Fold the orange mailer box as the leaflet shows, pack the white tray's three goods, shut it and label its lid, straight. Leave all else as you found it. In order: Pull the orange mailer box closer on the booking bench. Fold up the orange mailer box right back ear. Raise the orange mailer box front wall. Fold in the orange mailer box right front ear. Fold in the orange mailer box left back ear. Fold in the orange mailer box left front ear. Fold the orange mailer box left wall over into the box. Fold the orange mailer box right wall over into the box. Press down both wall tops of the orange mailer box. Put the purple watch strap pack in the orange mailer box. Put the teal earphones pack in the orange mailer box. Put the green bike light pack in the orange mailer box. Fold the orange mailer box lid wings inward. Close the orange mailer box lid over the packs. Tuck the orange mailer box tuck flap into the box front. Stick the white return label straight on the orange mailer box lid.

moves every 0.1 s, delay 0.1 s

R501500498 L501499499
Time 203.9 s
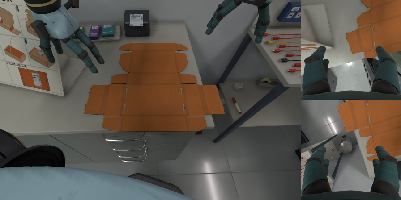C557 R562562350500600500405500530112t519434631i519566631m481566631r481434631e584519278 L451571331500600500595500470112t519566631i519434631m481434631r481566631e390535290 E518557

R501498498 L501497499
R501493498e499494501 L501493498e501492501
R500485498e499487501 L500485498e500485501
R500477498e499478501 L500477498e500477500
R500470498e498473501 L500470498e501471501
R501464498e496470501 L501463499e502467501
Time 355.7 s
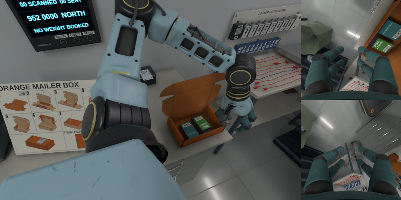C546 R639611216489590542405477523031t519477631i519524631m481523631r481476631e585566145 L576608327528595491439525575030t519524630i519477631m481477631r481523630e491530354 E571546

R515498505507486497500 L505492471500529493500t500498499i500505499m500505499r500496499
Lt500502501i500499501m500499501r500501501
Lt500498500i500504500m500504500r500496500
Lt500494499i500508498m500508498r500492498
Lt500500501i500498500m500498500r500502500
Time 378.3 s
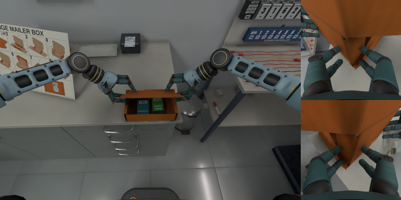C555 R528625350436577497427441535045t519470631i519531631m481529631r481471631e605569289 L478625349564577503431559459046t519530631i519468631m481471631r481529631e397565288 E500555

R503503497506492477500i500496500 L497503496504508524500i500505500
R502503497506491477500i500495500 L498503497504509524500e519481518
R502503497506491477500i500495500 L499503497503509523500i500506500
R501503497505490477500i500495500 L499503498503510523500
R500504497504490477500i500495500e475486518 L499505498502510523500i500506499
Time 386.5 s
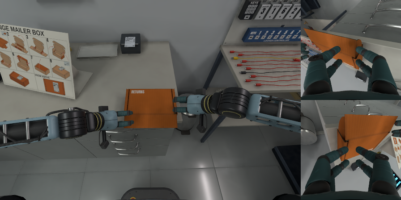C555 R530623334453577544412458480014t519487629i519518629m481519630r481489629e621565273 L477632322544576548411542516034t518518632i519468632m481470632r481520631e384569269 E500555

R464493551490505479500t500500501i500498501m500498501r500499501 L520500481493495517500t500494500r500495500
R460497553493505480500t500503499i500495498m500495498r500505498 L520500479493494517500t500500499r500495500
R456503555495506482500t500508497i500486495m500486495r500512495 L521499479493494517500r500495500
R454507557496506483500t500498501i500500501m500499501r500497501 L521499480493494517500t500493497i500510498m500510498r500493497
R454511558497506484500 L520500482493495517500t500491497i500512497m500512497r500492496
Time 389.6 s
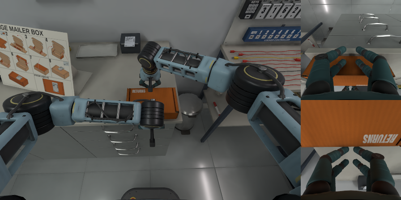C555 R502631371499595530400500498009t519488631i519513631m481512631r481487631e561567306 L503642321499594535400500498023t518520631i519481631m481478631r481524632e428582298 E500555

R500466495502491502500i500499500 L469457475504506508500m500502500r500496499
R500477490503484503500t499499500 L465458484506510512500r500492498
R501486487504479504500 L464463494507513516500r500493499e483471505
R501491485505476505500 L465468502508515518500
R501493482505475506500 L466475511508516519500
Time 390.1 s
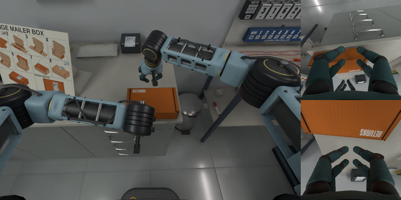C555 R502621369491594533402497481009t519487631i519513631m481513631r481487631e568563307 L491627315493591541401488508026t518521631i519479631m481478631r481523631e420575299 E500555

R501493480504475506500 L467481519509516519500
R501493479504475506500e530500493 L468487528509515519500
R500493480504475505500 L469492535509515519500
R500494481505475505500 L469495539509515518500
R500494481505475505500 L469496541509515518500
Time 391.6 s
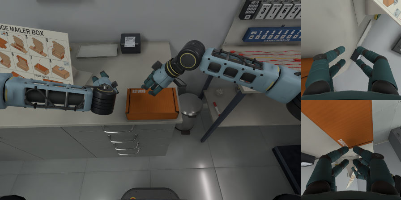C555 R501613347443581514467493406009t519487631i519513631m481513631r481487631e596566297 L454619359476555580455420541026t518521631i519479631m481479631r481521631e403555294 E500555

R500493481505474506500 L470502542510516518500
R500493481505474505500 L469502542510516518500e492506493
R499493481505475505500 L469502542509516518500e491508492
R499494482504476505500 L470503539508515517500e493511493
R499495487503482504500 L478502527506511512500
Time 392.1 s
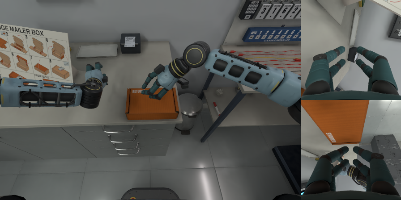C555 R501611340435576498501498400009t519487631i519513631m481513631r481487631e598569295 L442620376483539590485408537026t518521631i519479631m481479631r481521631e399555291 E500555

L488501515
L495500505502503503500
hold
hold
hold
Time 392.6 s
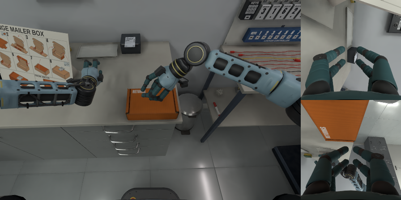C555 R500610337434574491514500401009t519487631i519513631m481513631r481487631e597570295 L438620382487534593495406534026t518521631i519479631m481479631r481521631e398557290 E500555

B501499499
B507495493
B519486483
B531477474
B536472469
R506502504 B535473469
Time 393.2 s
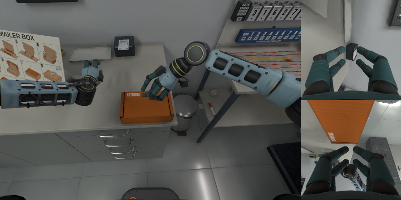C554 R501610339434575491513500401009t519487631i519513631m481513631r481487631e600570298 L439620383487533593495406533026t518521631i519479631m481479631r481521631e401558293 E500555

B527479475
B515489487
hold
hold
hold
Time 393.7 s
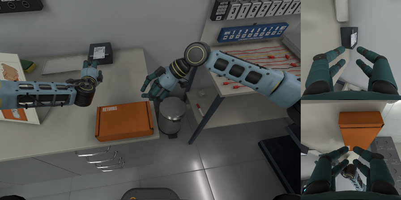C555 R500610336433574491513500401009t519487631i519513631m481513631r481487631e596570293 L437620380486534593496406534026t518521631i519479631m481479631r481521631e395557287 E500555

hold
hold
hold
hold
L499498496
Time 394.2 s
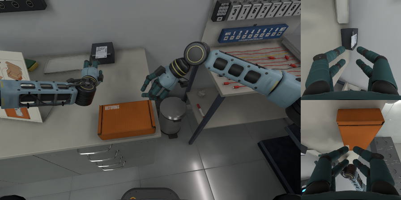C555 R500611337434574491514500401009t519487631i519513631m481513631r481487631e597570294 L438621382487534593495406534026t518521631i519479631m481479631r481521631e398557289 E500555

hold
hold
hold
hold
hold
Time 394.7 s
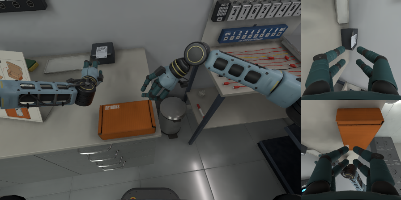C555 R500610337434574491513500401009t519487631i519513631m481513631r481487631e597570295 L438621382487534593495406533026t518521631i519479631m481479631r481521631e398557290 E500555

L500498514
L499498531
L499498545
L499498550
L499498552
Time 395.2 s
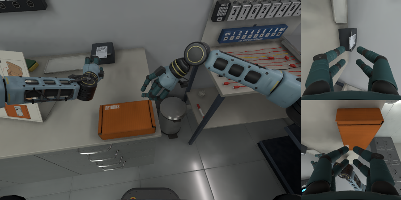C555 R500610337434574491513500401009t519487631i519513631m481513631r481487631e598570295 L438620389487534593495406533026t518521631i519479631m481479631r481521631e402558293 E500555

L499498548
L499497535
hold
hold
hold
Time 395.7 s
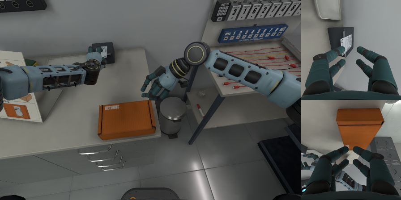C555 R500610337434574491513500401009t519487631i519513631m481513631r481487631e597570295 L437620406487534593495406534026t518521631i519479631m481479631r481521631e411561298 E500555

hold
hold
L500515503
L498529508
L497534513
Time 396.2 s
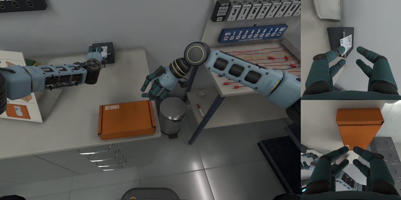C555 R500610337434574491513500401009t519487631i519513631m481513631r481487631e597570295 L437622407487534593495406533026t518521631i519479631m481479631r481521631e412562299 E500555

L496528517
L497516520
L497507521
L498501515
hold
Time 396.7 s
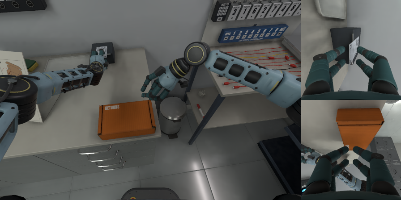C555 R500610337434574491513500401009t519487631i519513631m481513631r481487631e597570295 L436631415487534593495406534026t518521631i519479631m481479631r481521631e422571301 E500555

hold
L499499500t500496500i500505500m500505500r500495500
hold
Lt500496500i500505500m500505500r500495500
Lt500496500i500505500m500505500r500495500
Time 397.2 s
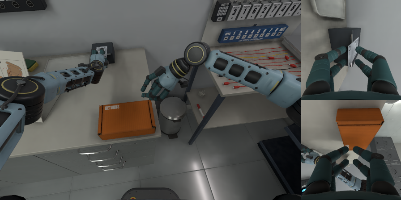C555 R500610337434574491513500401009t519487631i519513631m481513631r481487631e597570295 L436631416487534593495406533019t518518631i519483631m481482631r481518631e426572301 E500555

Lt500496500i500505500m500505500r500495500
Lt500496500i500505500m500505500r500495500
Lt500496500i500505500m500505500r500495500
Lt500496500i500505500m500505500r500495500
Lt500496500i500505500m500505500r500495500
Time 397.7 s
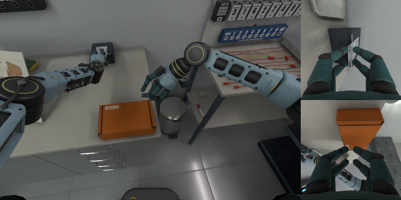C555 R500610337434574491513500401009t519487631i519513631m481513631r481487631e597570295 L436631416487534593495406533007t518512631i519489631m481489631r481511631e426572301 E500555

Lt500496500i500505500m500505500r500495500
Lt500496500i500505500m500505500r500495500
Lt500495500m500501500r500499500
Lt500498498i500505497m500506497r500494497
Lt500494496i500512493m500513493r500486493
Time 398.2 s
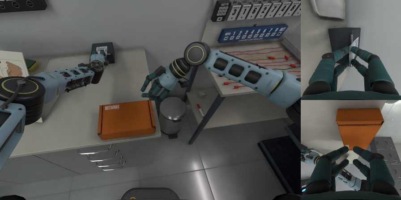C555 R500610337434574491513500401009t519487631i519513631m481513631r481487631e597570295 L436631416487534593495406533000t518507632i519493632m481493632r481508632e426572301 E500555

L500499498t500489494i500519489m500519489r500480489
Lr500480489
hold
hold
L501491495
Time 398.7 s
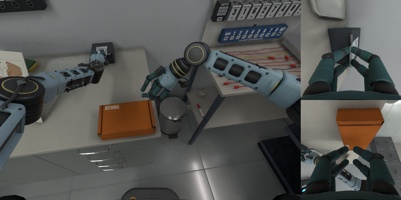C555 R500610337434574491513500401009t519487631i519513631m481513631r481487631e597570295 L435631416487534593495406533000t518507630i519495630m481495630r481506631e426572301 E500555

L501483491e487482501
L502474486
L502469480
L502467477
L503468476
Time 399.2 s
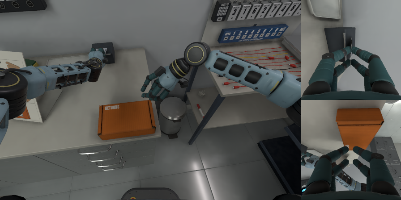C555 R500610337434574491513500401009t519487631i519513631m481513631r481487631e597570295 L436624413487534593495406533000t518507630i519495630m481495630r481506631e419566301 E500555

L502476482
hold
hold
hold
L501498498
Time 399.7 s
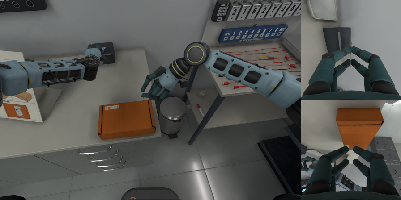C555 R500610337434574491513500401009t519487631i519513631m481513631r481487631e597570295 L437617408487534593495406534000t518507630i519495630m481495630r481506631e412558299 E500555

hold
hold
L512495481499500500500
L523491463
R501499500 L531491447
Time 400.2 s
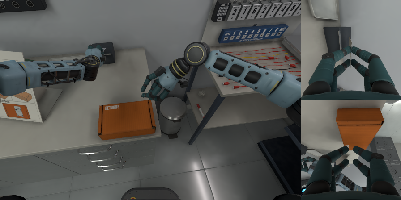C555 R500610337434574491513500401009t519487631i519513631m481513631r481487631e597570295 L438616405487534593495406534000t518507630i519495630m481495630r481506631e411558298 E500555

L534493440499500500500
L535497437e490493494
R500499500 L535498436498500500500
L535499435
R500499501 L535500435498500500500
